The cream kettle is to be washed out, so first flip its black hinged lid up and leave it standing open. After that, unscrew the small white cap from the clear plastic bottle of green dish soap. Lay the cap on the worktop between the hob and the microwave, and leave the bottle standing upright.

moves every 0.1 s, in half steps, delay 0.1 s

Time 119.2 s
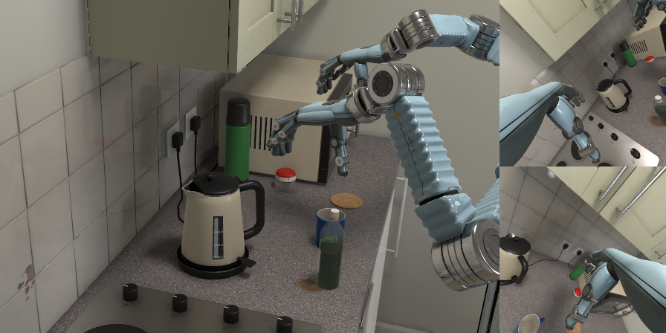C524 R562633648500600500425500567108t516523626i525655627m507655627r489656622l472656603e645601673 L533630546500600500574500433108t516477626i525345627m507345627r489344622l472344603e588637475

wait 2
L492502503502500499500
L481508507504498499500e492510507
L470514511508498497500e488520513
L457518518510498498500e482526520
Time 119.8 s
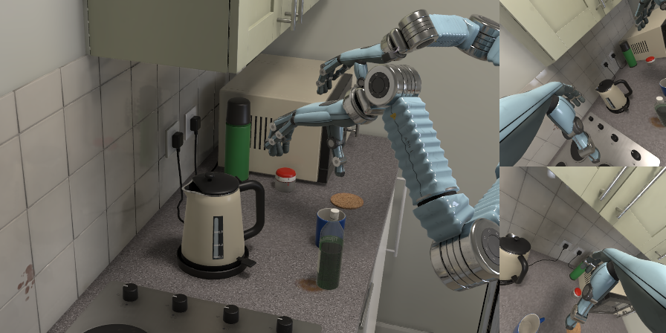C524 R562633648500600500425500567108t516523626i525655627m507655627r489656622l472656603e645601673 L531631546501600501575500434108t516477626i525345627m507345627r489344622l472344603e587638476

L448526526512498498500e474528529
R503500501 L438534535511498496500e470532534
L432542546511498496500e466534542
L428548558512498498500e463536550
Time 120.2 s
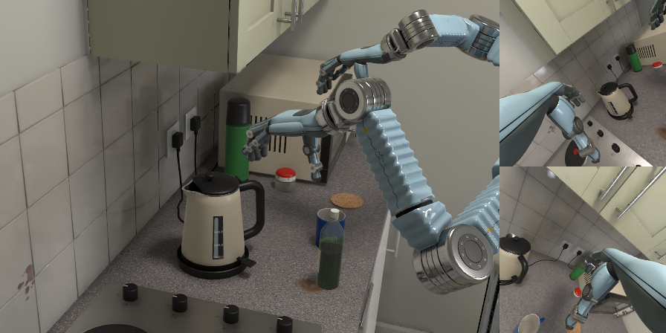C524 R562633648500600500425500567108t516523626i525655627m507655627r489656622l472656603e645601673 L518638553504599510576504435108t516477626i525345627m507345627r489344622l472344603e579645484

L428554571508500499500e459536557
L428558584504502501500e455530568
L433560597e455526574
L442558609499504504500
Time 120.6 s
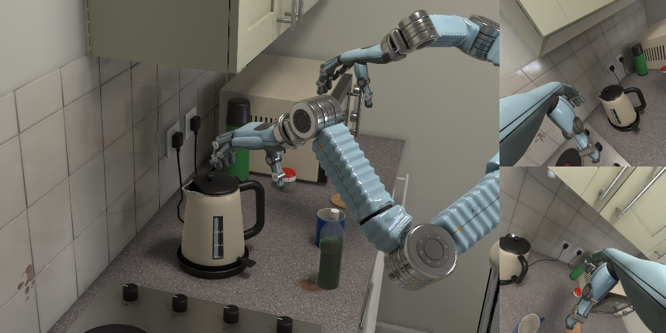C524 R562633648500600500425500567108t516523626i525655627m507655627r489656622l472656603e645601673 L502650570507599515575505434108t516477626i525345627m507345627r489344622l472344603e570651499

L451554616495508508500
L458548618490510512500
L466542617488510515500e465494579
L475532611487510517500e469486573
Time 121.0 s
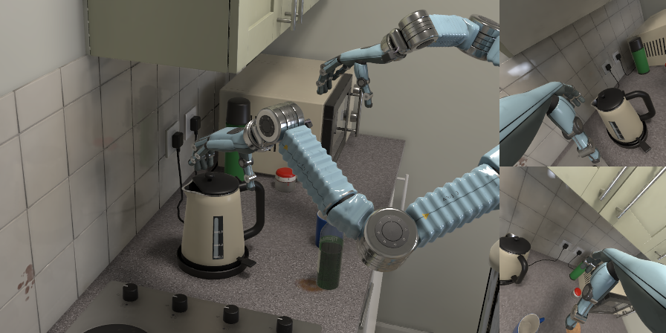C524 R562633648500600500425500567108t516523626i525655627m507655627r489656622l472656603e645601673 L491662595503600508571504429108t516477626i525345627m507345627r489344622l472344603e560651517

L480524601487510517500e474484569
L484516589488510519500e478484563
L490508576488510519500e484482555
L492504560489508517500e489482545
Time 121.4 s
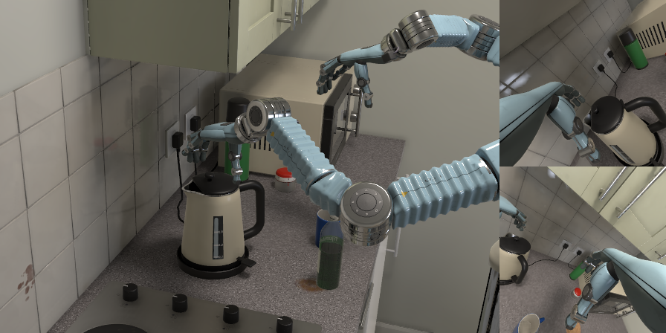C524 R562633648500600500425500567108t516523626i525655627m507655627r489656622l472656603e645602673 L487666613492600499565504424108t516477626i525345627m507345627r489344622l472344603e556648528

L494500547490506514500e492484535
L496500531493504511500e495490521
L498498518498502507500
hold
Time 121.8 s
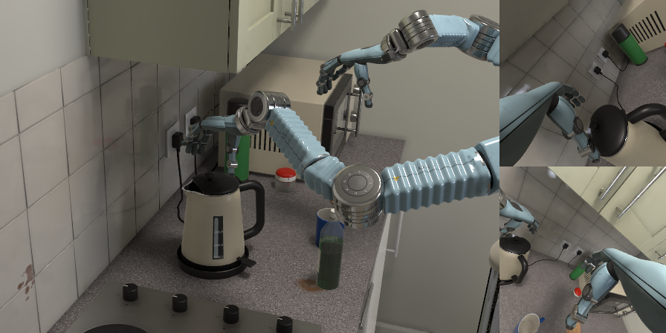C524 R562633648500600500425500567108t516523626i525655627m507655627r489656622l472656603e645602673 L484667623482598492561504421108t516477626i525345627m507345627r489344622l472344603e554645537

hold
hold
hold
R494516500497500503500t500507500i500493500m500493500r500493500l500496503 Lt500493500i500507500m500507500r500507500l500504503
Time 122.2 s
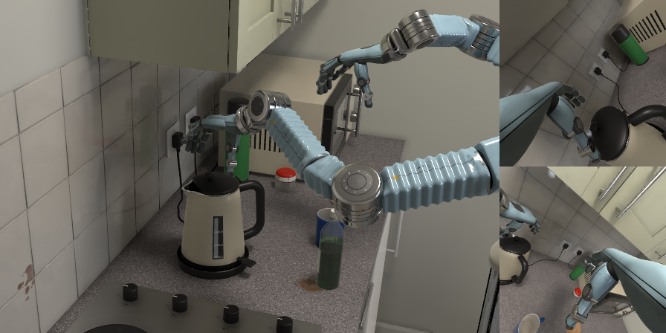C524 R562633648500600500425500567108t516523626i525655627m507655627r489656622l472656603e645601673 L484667624481598492561505421108t516477626i525345627m507345627r489344622l472344603e554645537

R482534498494502507500t500509502i500488500m500488500r500488500l500491503 L502498499498502501500t500491502i500512500m500512500r500512500l500509503
R473554497491502510500t500511501i500488500m500488500r500488500l500491502 Lt500489501i500512500m500512500r500512500l500509502
R465568498489502510500t500510500i500488500m500488500r500488500l500488500 Lt500490500i500512500m500512500r500512500l500512500
R461580499486504514500t500512500i500488500m500488500r500488500l500489499 Lt500488500i500512500m500512500r500512500l500511499
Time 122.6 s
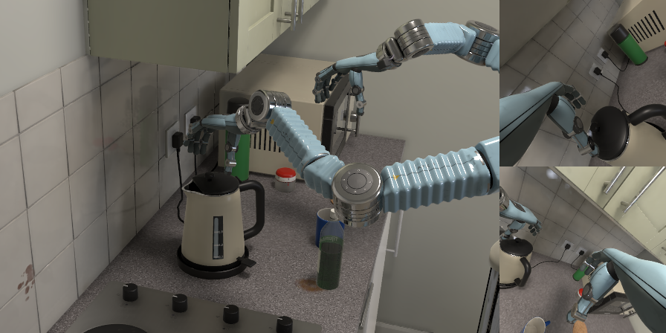C524 R558640647496600496426500567096t516531628i525644627m506644627r489645622l472647607e644606674 L484667624481598492560505420096t516469628i525356627m506356627r489355622l472353607e554644537

R459588498485504516500t500508500i500488500m500488500r500488500l500489499 Lt500492500i500512500m500512500r500512500l500511499
R456592497485504516500i500488500m500488500r500488500l500489500 Li500512500m500512500r500512500l500511499
R456590497485504516500t500505498i500488500m500488500r500488500l500488500 Lt500495498i500512500m500512500r500512500l500512500
R456590497485504516500t500507500i500495500m500495500r500495500l500495500e495578491 Lt500493500i500505500m500505500r500505500l500505500
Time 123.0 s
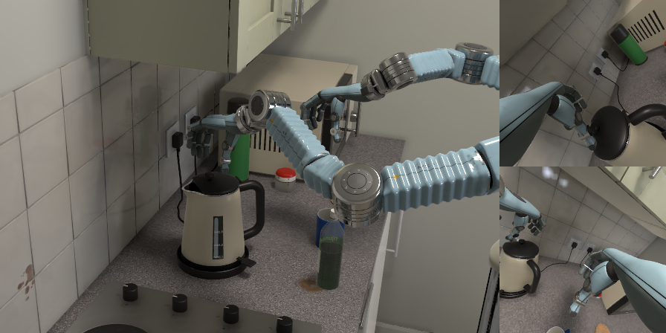C524 R548659647486598485428500569071t516541628i525629627m506629627r489630622l472632606e642620674 L484667624481598492560505420071t516459628i525371627m506371627r489370622l472368606e554644537

R456592497485502518500t500512500i500496500m500495500r500496500l500496500e498582488 Lt500488500i500505500m500505500r500505500l500505500
R457592499485504518500t500512500i500498500r500498500 Lt500488500i500503500m500504500r500503500
R457590499485504516500t500501500i500497500m500498500 Lt500499500i500501500m500501500
R456592497485504516500t500505501i500493500m500496500 L502500499t500497500i500505500m500503500
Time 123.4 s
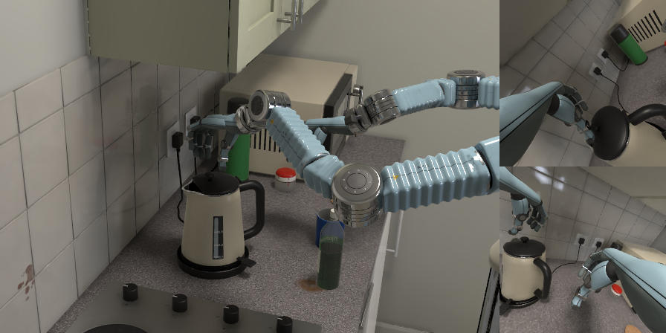C524 R537678646474593475430500571052t516553628i525621627m506621627r489622622l472624606e641636671 L484667624481598492560505420051t516447628i525379627m506379627r489379622l472377606e554644537

R458590496485504518500t500502500i500499500m500499500 Lt500495500i500501500m500501500
R463584497487504516500t500508500i500497500m500498500 Lt500494500i500503500m500502500
R465574498488504513500t500501499i500503500m500502500e490542466 Lt500490500i500506500m500504500
R471556498491504512500t500501499e482508475 Lt500499500i500500499m500501500
